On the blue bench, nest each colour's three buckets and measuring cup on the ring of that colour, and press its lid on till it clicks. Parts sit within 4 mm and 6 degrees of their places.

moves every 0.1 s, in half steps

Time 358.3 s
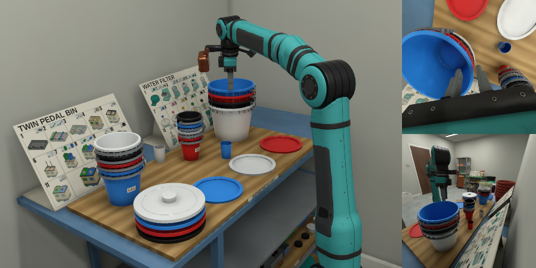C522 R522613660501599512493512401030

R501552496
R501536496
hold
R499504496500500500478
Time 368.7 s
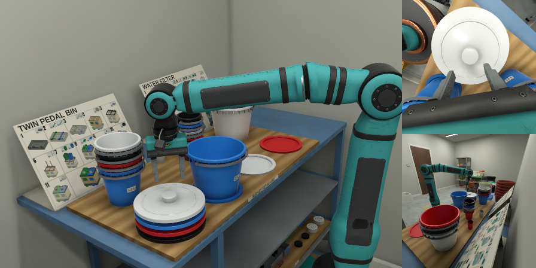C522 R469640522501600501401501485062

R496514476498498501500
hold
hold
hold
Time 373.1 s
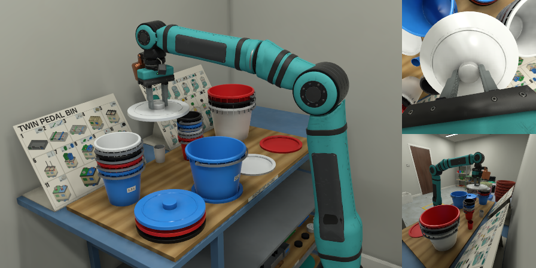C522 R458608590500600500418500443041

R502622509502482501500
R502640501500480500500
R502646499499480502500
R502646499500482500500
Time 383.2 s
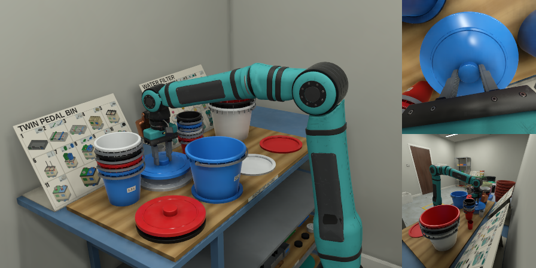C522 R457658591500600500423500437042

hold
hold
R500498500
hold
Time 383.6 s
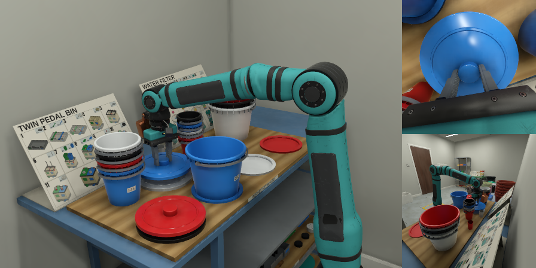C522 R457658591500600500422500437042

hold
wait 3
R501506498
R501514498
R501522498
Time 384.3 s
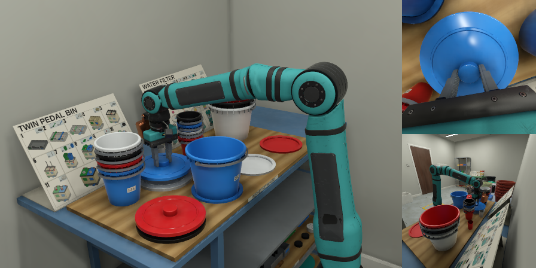C522 R457660591500600500422500437042

R502522499
R502518499
R502510501
R502504501
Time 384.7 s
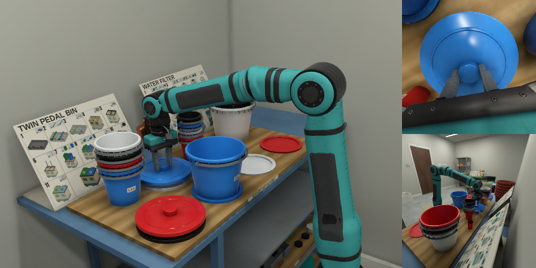C522 R457664591500600500422500437042

hold
hold
R502500499500500500520
hold
hold
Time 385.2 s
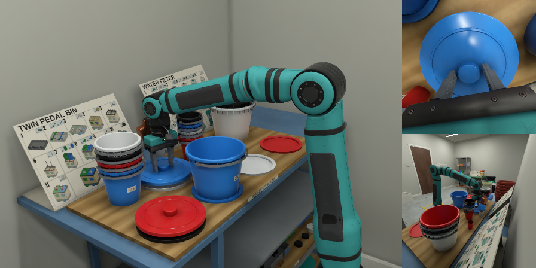C522 R457664591500600500422500437062

hold
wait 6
R502484499
R502466499
R502434492
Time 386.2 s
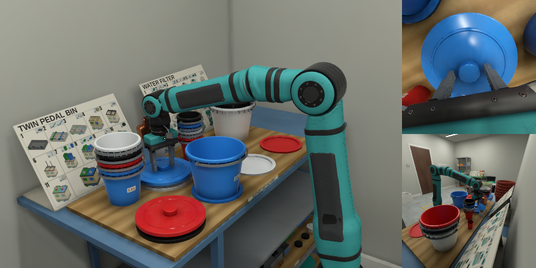C522 R457663591500600500422500437062

R503408482
R507390458500498500500
R512386433500496500500
R515396407500494500500
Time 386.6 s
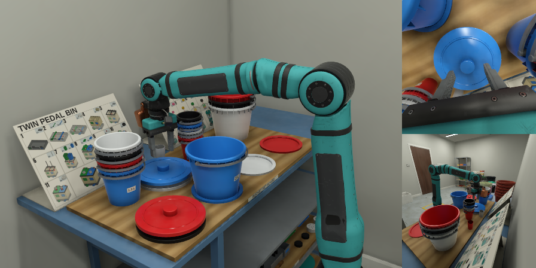C522 R458645585500600500423500436062

R516410388500494500500
R520428375500494500500
R522438367500494500500
R523450363498494499500
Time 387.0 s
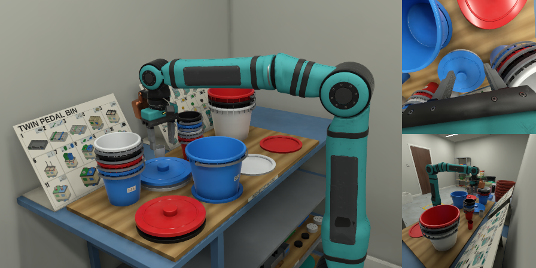C522 R462631564500600501425500434062

R522460361498494501500
R522476359498494501500
R522492359499494502500
R521520369498494499500
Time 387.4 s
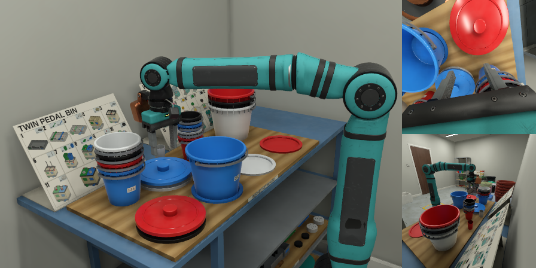C522 R466625539499600501428500431062

R519548385498494499500
R515582409498494499500
R513604431
R508608457498496499500
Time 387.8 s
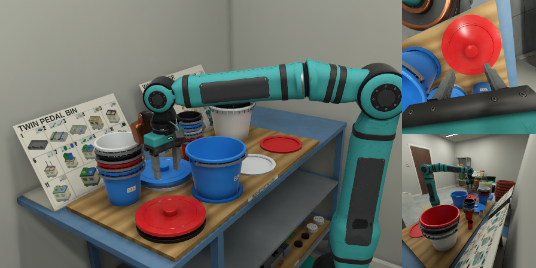C522 R468635523500600501430500428062

R504596476
R503568490
R504544495
R502522499
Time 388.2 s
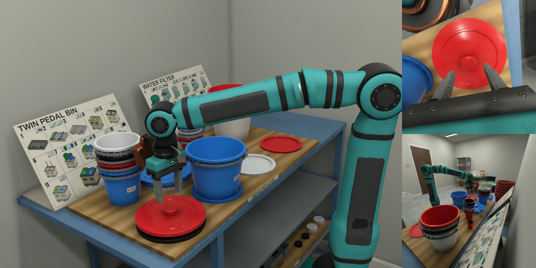C522 R469652519500600500431500428062

R502508499
hold
hold
R502510501
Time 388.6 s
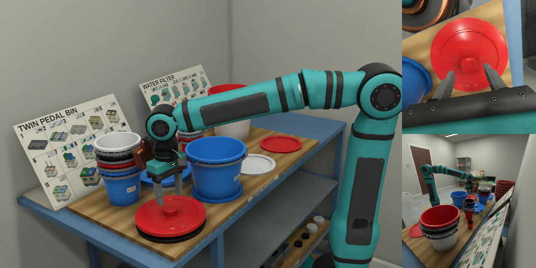C522 R469653518500600500431500428062

R502526501499502502500
R502542501
R502550501
R502542501
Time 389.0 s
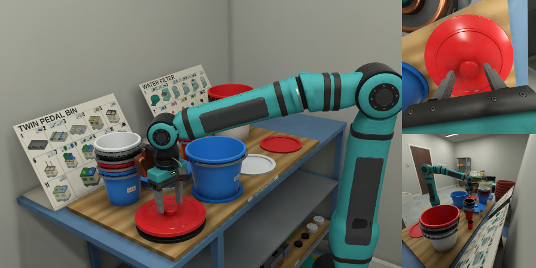C522 R469661519500600500430499428062

R502528501
R502512499
R502502499502500501466
hold
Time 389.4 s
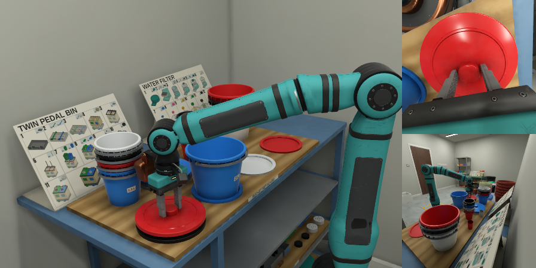C522 R469663518500600500430500428043

R502498501500498500500
hold
hold
hold
R502484501
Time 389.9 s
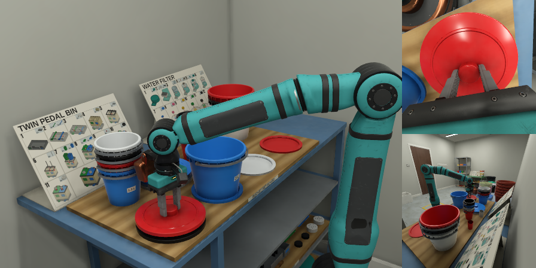C522 R469663519500600500431500428042

R502464501
R502428501
R502396499
R502370499
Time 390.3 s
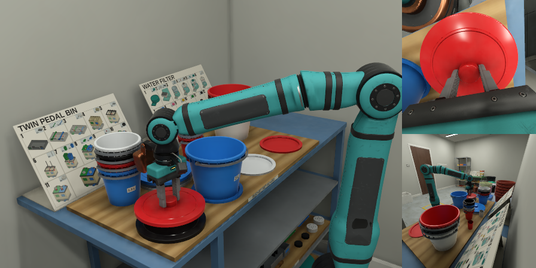C522 R469653519499600500431499428042

R502358501
R501352504
R501352513
R498366531
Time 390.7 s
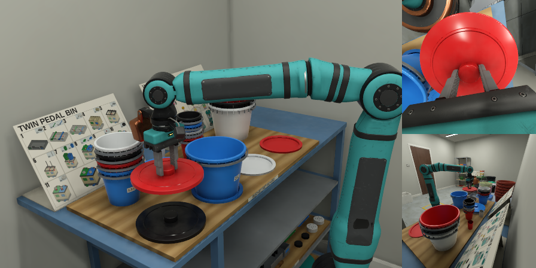C522 R469628519499600500431499428042

R493386554
R489412586
R484434612
R482448632
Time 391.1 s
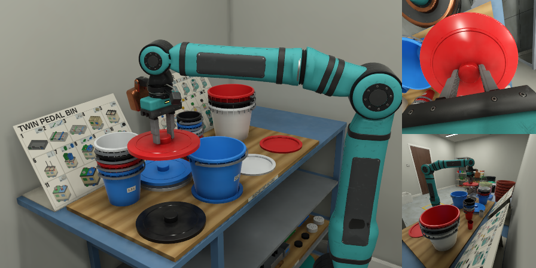C522 R467610532499600499431499428042

R482454640
R481456644
R481456644
R481458644
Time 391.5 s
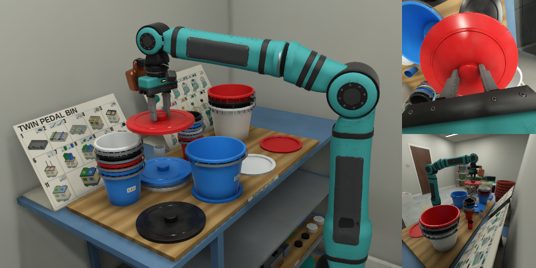C522 R462603557499600499431499428042

R481458644
R484468635
R486482619
R489514592
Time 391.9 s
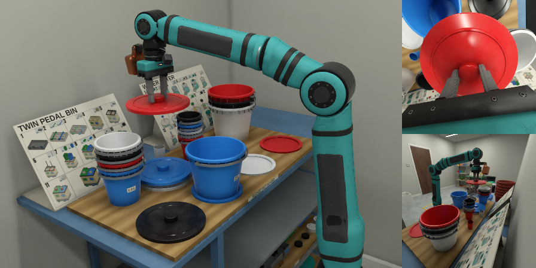C522 R459597581499600499431499428042

R492546568
R497588543
R498618522
R502638509
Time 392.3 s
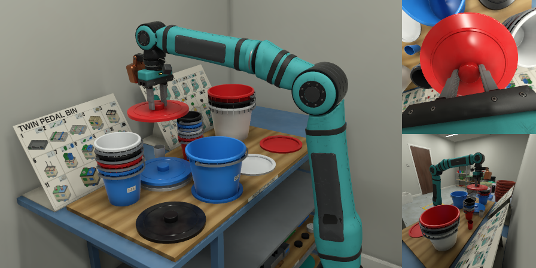C522 R457610590500600499431499428042

R501644502
R502646499
R502642499
R502626499
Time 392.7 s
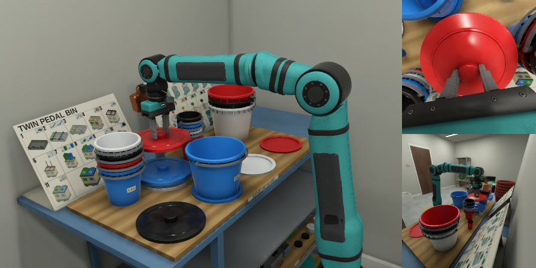C522 R457636591500600500431500428042

R502602499
R502570499
R502544499
R502522499
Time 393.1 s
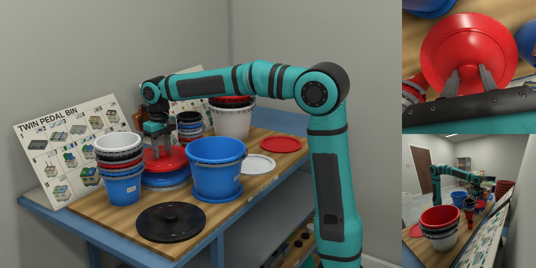C522 R457652591500600500431500428042

hold
hold
hold
R501504498
R502512499
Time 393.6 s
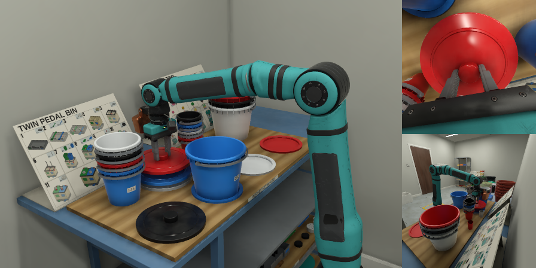C522 R457653591500600500431500428042

R502520499
R502520499
R500516500
R501510498
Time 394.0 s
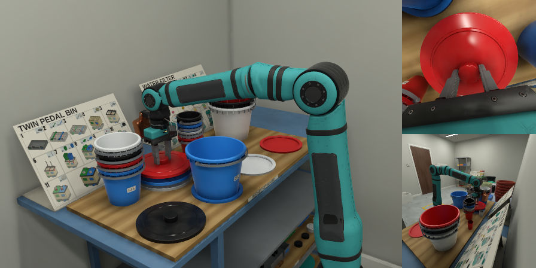C522 R457657590500600500431500428042

hold
R502500499
hold
R502500501500500500520
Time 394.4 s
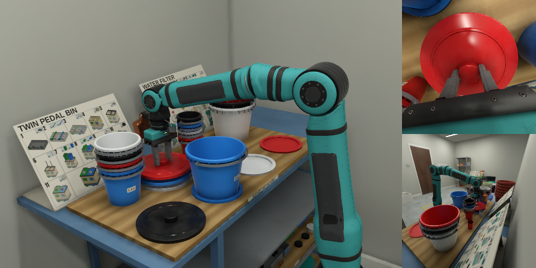C522 R457658590500600500431500428042

hold
hold
hold
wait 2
R502482499
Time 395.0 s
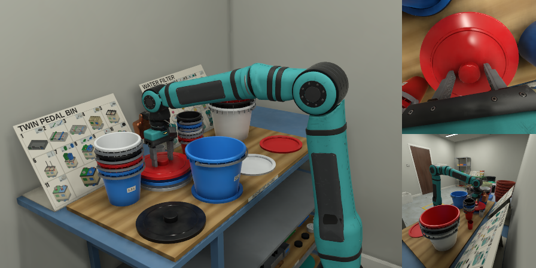C522 R457658591500600500431500428062

R503464497
R503434490
R504414478
R507404450
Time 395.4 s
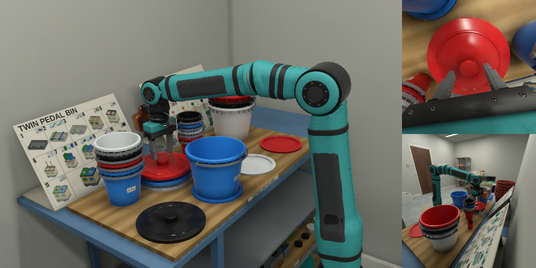C522 R457649589500600500431500428062

R514408419
R519424387
R521438369
R522454359
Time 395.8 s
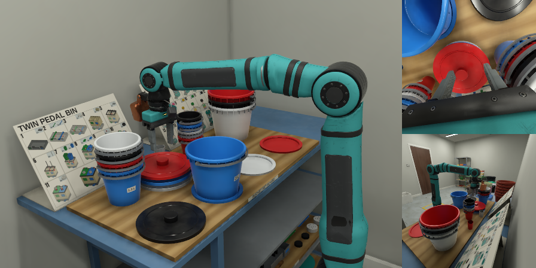C522 R460635572500600500431500428062

R523462355
R524464353
R524466353
R523478357
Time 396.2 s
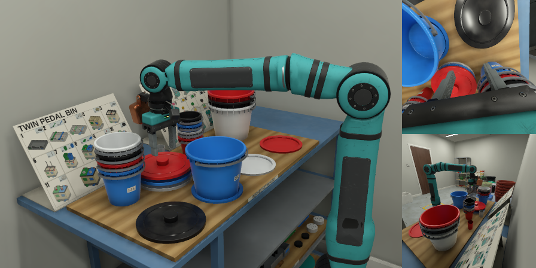C522 R464628546500600501431500428062

R521496365
R519526385
R516560405
R513594431498500499500
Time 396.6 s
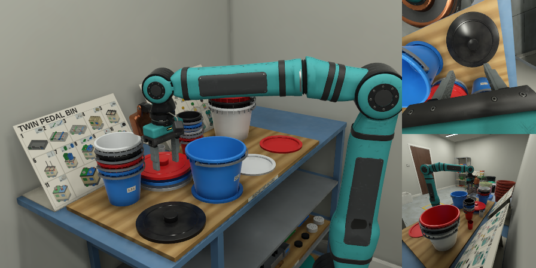C522 R468632525500600501431500428062

R509618453
R505620474
R503604488
R504574495
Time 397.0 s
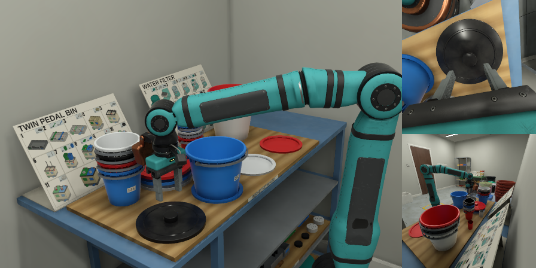C522 R469652519500600500431500428062

R502546499
R502522499
hold
hold
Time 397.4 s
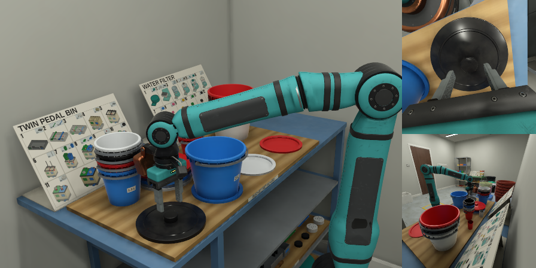C522 R469658519500600500431500428062

R502498501
hold
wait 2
R502510501
R502526501500502500500
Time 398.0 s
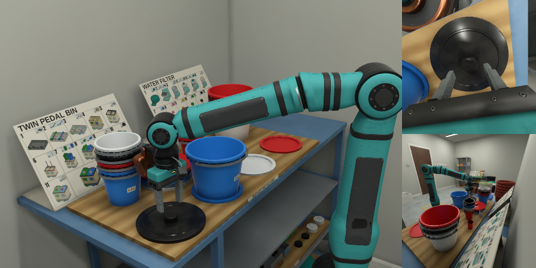C522 R469659519500600500431500428062

R502542501
R502550499
R502540499
R502528499
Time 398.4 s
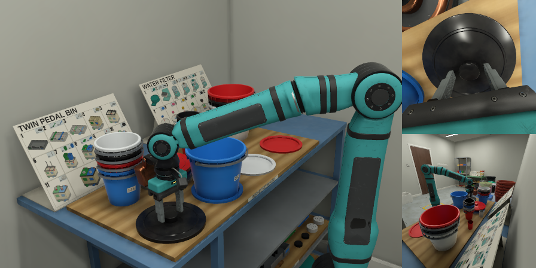C522 R469668519500600500430500428062

R502512501
R502504501500500500466
R502500501
R502498501500498500500
